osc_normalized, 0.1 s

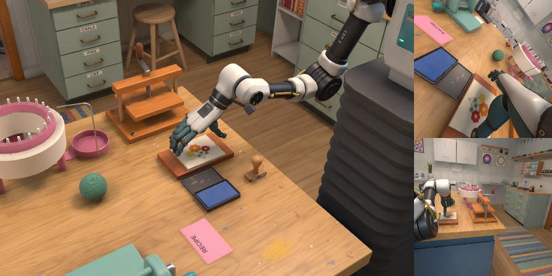R 478 -311 57, 4 -7 -100, 100 0 4, 96, tips 16 -35 108, 21 127 109, 4 126 111, -13 126 108, -29 119 90. Camera 1086 591 946, -45 -64 -62, -83 56 2

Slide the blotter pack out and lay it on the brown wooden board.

[-0.050, 0.010, 0.119, -0.030, -0.083, -0.001, -1.00, -0.006, 0.003, -0.002, 0.000, 0.000, 0.000, 0.000, 0.000, 0.000, 0.000, 0.019, -0.013, 0.000, 0.000, 0.000]
